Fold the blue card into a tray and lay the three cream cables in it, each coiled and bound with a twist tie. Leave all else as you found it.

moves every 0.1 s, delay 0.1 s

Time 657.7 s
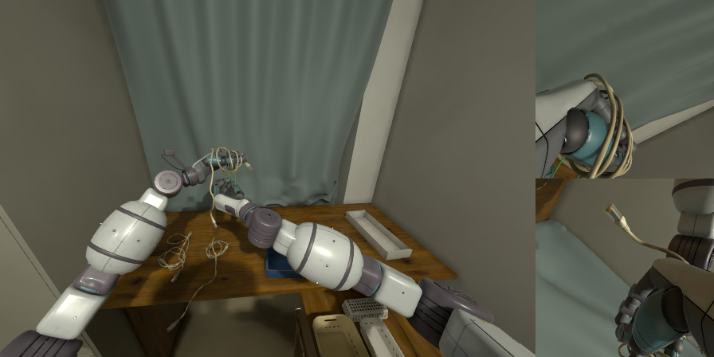C522 R465571406494476597400498494000t522552651i530567653m506568653e597607312 L474546409599486503503500400000t514451654i530441654m505437655e385619293 E500523

hold
R500501498t500499500i499500500m500503501
R500502497t499483503i500516503m500517503
R500502496t499464503i500535502m500535502
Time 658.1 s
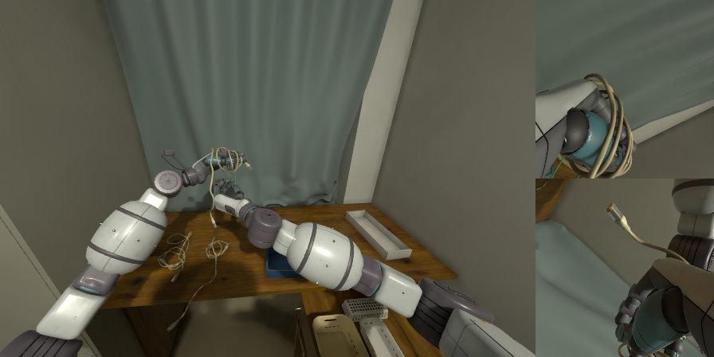C522 R465571405494476597400498493000t522552651i530568653m506568653e597607312 L474546409599486503503500400000t514451654i530441654m505437655e385619293 E500523

R500502496t500457502i500539501m500538501
R500502496t500468499i500528499m500526499
R501502497m500512499
R500502497
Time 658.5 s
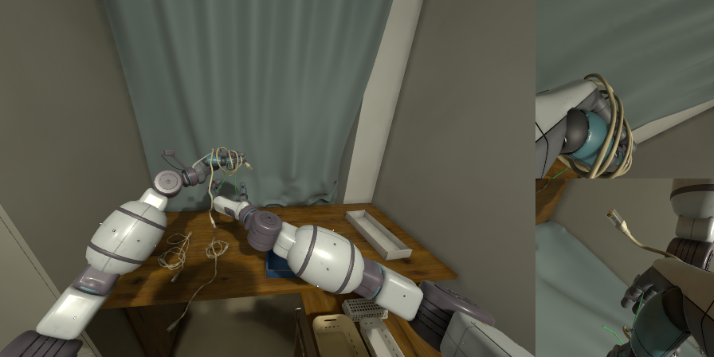C522 R465572404494476597400498493075t521511654i530606655m506607655e597608311 L474546409599486503503500400000t514451654i530441654m505437655e385619293 E500523

R500502496t500498500
R500502496
R500502496
R500502496
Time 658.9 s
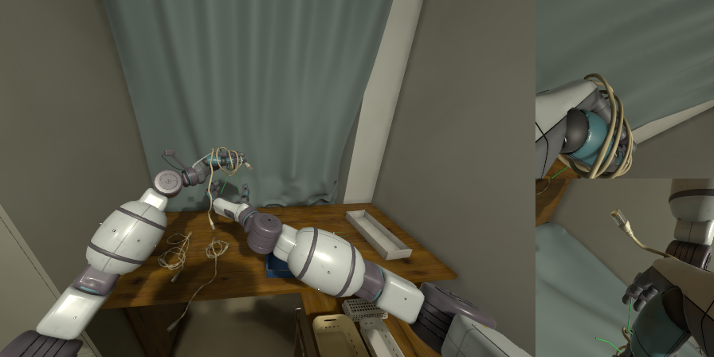C522 R465573402494476597400498494084t521505653i530610655m505610655e597609310 L474546409599486503503500400000t514451654i530441654m505437655e385619293 E500523

R500502496
R500502496
R500502496
R500502496
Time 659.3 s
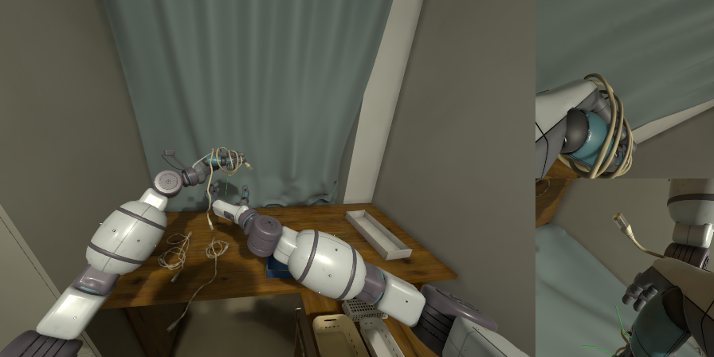C522 R465574401494476597400498493084t521505653i530610655m505610655e597610309 L474546409599486503503500400000t514451654i530441654m505437655e385619293 E500523

R500502496
R500502497
R500502497
R500502496
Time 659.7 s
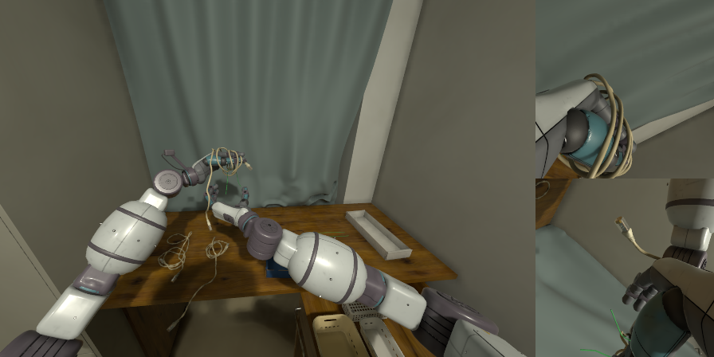C522 R465575399494476597400498493084t521505653i530610655m505610655e598612308 L474546409599486503503500400000t514451654i530441654m505437655e385619293 E500523

R499502496
R500502496
R500502496
R500502496
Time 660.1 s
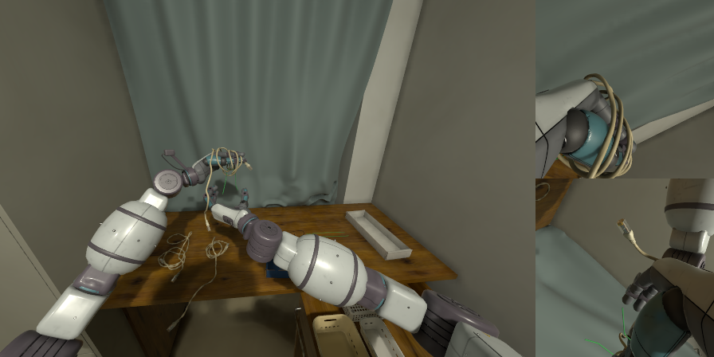C522 R465575398494476597400498493084t521505653i530610655m505610655e598613308 L474546409599486503503500400000t514451654i530441654m505437655e385619293 E500523

R500502496
hold
hold
hold
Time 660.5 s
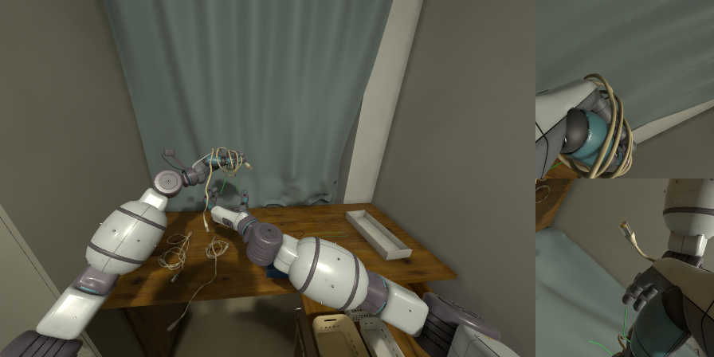C522 R465576396494476597400498493084t521505653i530610655m505610655e598614307 L474546409599486503503500400000t514451654i530441654m505437655e385619293 E500523

hold
hold
hold
hold
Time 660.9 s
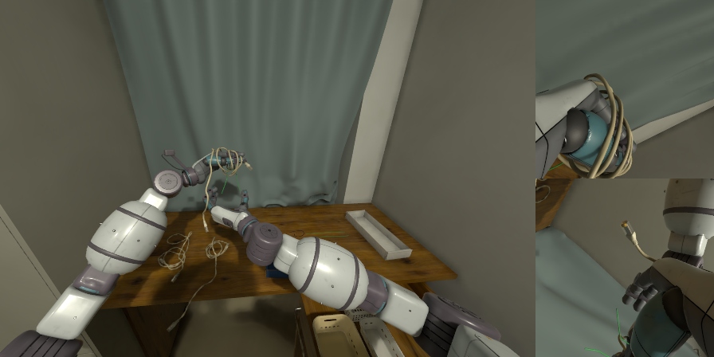C522 R465576396494476597400498493084t521505653i530610655m505610655e598614307 L474546409599486503503500400000t514451654i530441654m505437655e385619293 E500523

hold
hold
hold
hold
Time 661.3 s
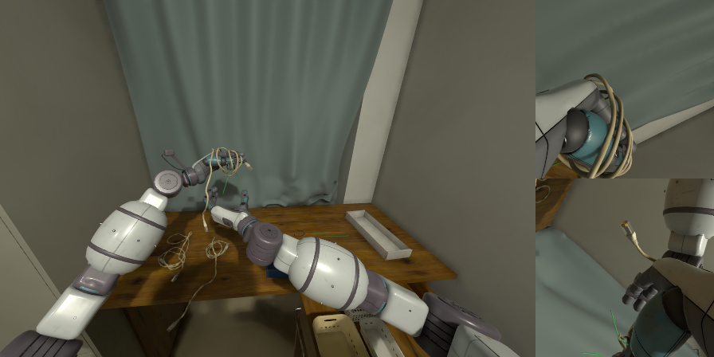C522 R465576396494476597400498493084t521505653i530610655m505610655e598613307 L474546409599486503503500400000t514451654i530441654m505437655e385619293 E500523

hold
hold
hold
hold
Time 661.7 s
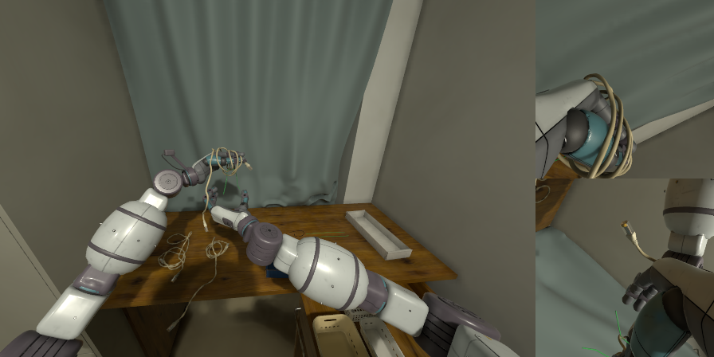C522 R465576396494476597400498493084t521505653i530610655m505610655e598613307 L474546409599486503503500400000t514451654i530441654m505437655e385619293 E500523

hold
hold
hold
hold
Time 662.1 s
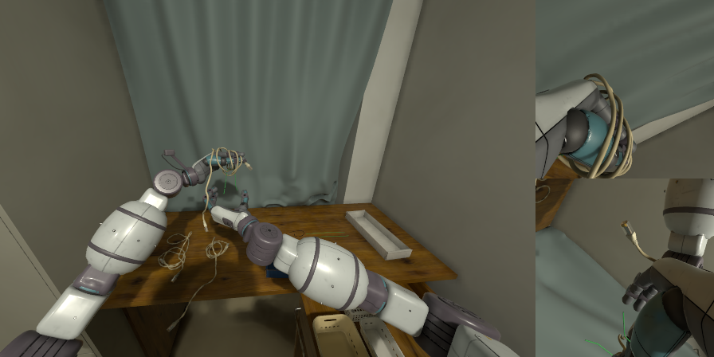C522 R465576396494476597400498493084t521505653i530610655m505610655e598613307 L474546409599486503503500400000t514451654i530441654m505437655e385619293 E500523

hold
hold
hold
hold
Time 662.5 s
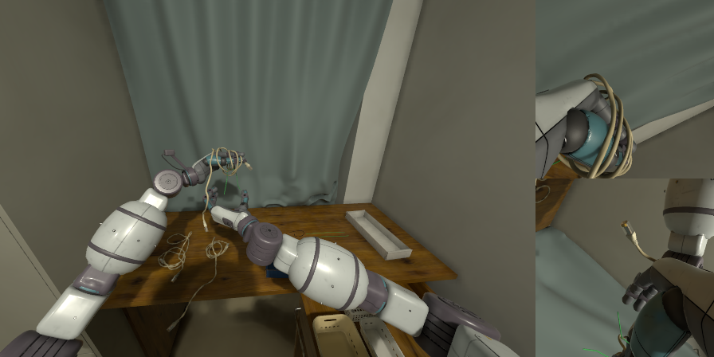C522 R465576396494476597400498493084t521505653i530610655m505610655e598613307 L474546409599486503503500400000t514451654i530441654m505437655e385619293 E500523

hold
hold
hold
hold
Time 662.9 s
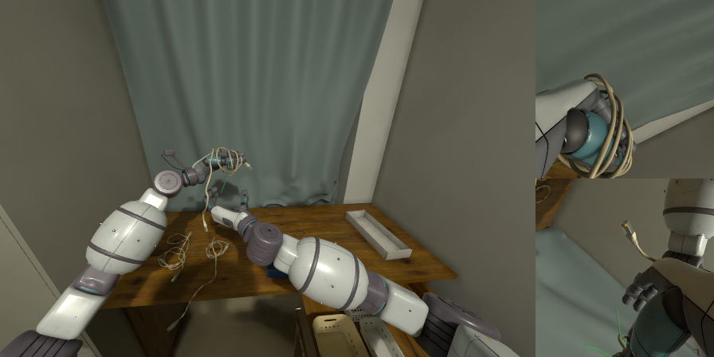C522 R465576396494476597400498493084t521505653i530610655m505610655e598613307 L474546409599486503503500400000t514451654i530441654m505437655e385619293 E500523

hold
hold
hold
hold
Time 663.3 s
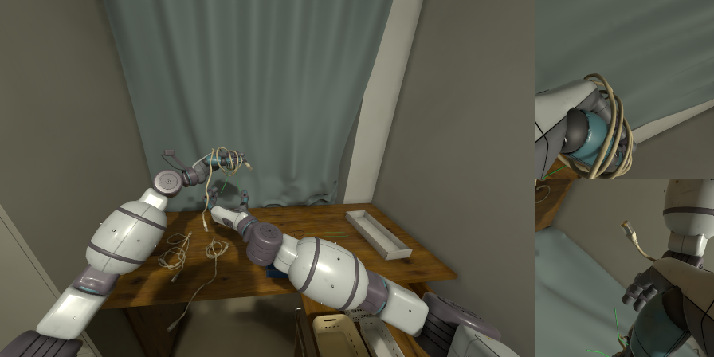C522 R465576396494476597400498493084t521505653i530610655m505610655e598613307 L474546409599486503503500400000t514451654i530441654m505437655e385619293 E500523

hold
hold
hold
R502495506499496502500t500501500i500499500m500499500
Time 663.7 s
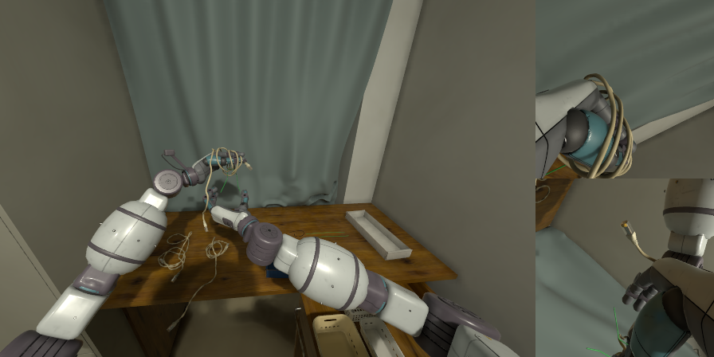C522 R465576396494476597400498493084t521505653i530610655m505610655e598613307 L474546409599486503503500400000t514451654i530441654m505437655e385619293 E500523

R503491512498491504500 Lt509485496i500506498m501505498
R504489516498490504500t500505500i500497500m500498500 Lt508486496i500504498m501504498
R503491515498491503500t500499500i500501500m501500500 Lt508488497i500503499
R502493515499494502500t500503500i500498500m500498500 Lt508489497
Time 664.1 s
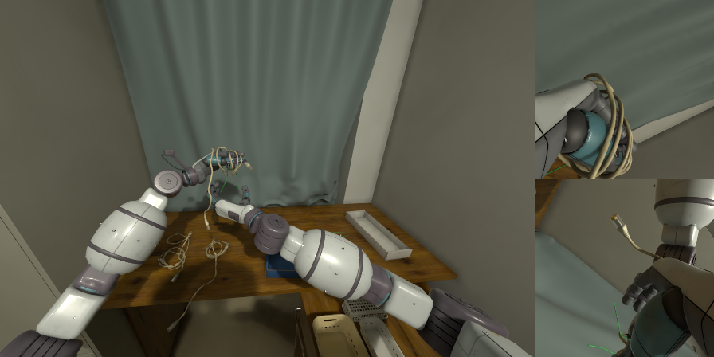C522 R466573401485478596402494483081t521508653i530608655m505609655e600611307 L474546409599486503503500400000t514450654i530441654m506437655e385619293 E500523

R500495514500497502500t500499500i500499500m500499500 Lt508490498m500504499
R498497513500499501500t500501500i500499500 Lt508490498i499502500
R498497512 Lt508491498
R499497508
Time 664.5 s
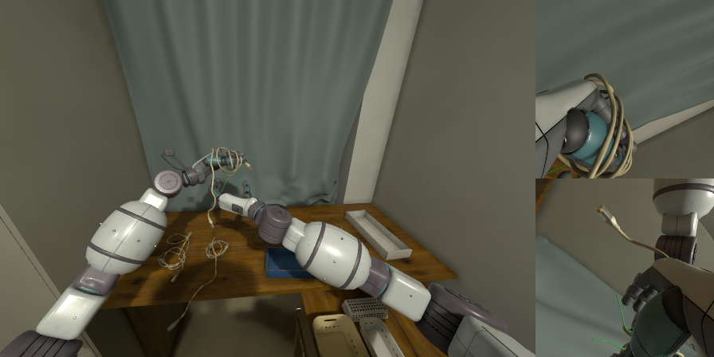C522 R466571407481478596403491479080t521508653i530608655m506608655e600609309 L474546409599486503503500400000t514451654i530442654m505436655e385619293 E500523

hold
hold
Rt500501500i500499500m500498500 Li500501500
Rt500504500i500496500m500495500
